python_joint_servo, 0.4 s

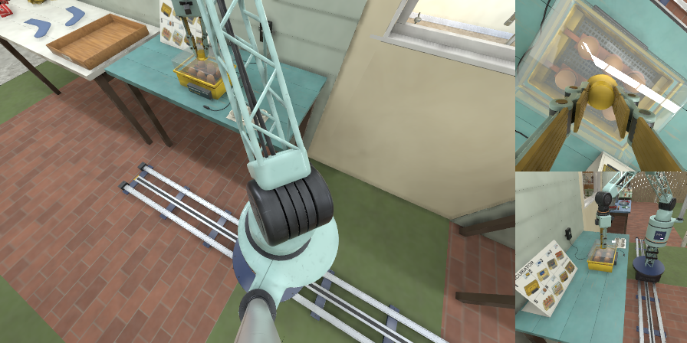R joints 38 50 72 0 58 23, 777 -589 183, 0 0 -100, 88 48 0, 38. Torso joints 164. Base. Camera 13 152 736, 24 -43 -87, -87 -50 0
arm.servo_j([0.669, 0.875, 1.256, 0.004, 1.007, 0.403])
arm.gripper.move(0.038)
torso.move(0.164)
base.move(0.000, 0.000, 0.000)

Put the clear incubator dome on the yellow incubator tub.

arm.servo_j([0.671, 0.877, 1.260, 0.005, 1.002, 0.409])
arm.gripper.move(0.029)
